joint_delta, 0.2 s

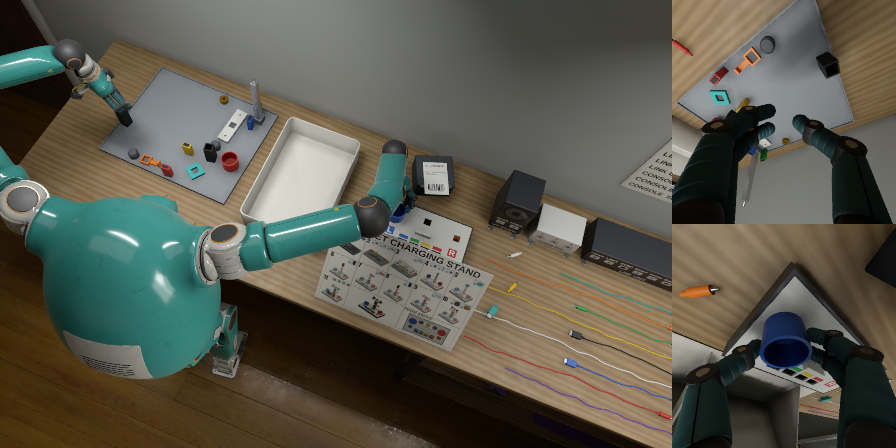R joints 80 90 -92 75 -84 77 -122, 394 -617 67, -24 -21 -95, 56 -82 4, 45, tips 0 -31 145, 12 31 146, -12 31 146. L joints 104 81 -83 109 -78 69 91, 495 237 213, 17 -20 -97, 75 66 0, 18, tips 0 18 145, 12 -17 146, -12 -17 147. Torso joints 455. Base. Camera -345 -491 1492, 42 3 -91, 19 -98 6

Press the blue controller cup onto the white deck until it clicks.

R495495498495504493496485t500529489i500476494m500477494 L505498502499500504503499t500500500i500500500m500500500 T499 B500500500
